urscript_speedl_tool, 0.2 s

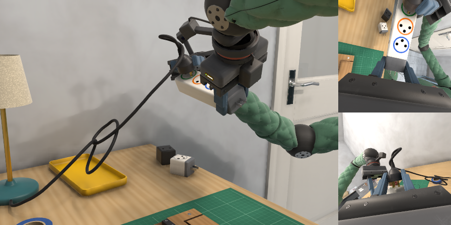R 33 48 692, -26 -12 -96, -94 25 23, 34. L 117 107 605, 12 75 65, 75 -50 44, 46. Camera 322, 0 21 98, 100 -1 0

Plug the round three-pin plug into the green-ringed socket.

speedl(in_tool([-0.005, -0.004, -0.013, 0.04, 0.17, -0.05]), a=5) # right
rq_move(254) # right
speedl(in_tool([0.000, 0.000, 0.000, 0.00, 0.00, 0.00]), a=5) # left
rq_move(172) # left
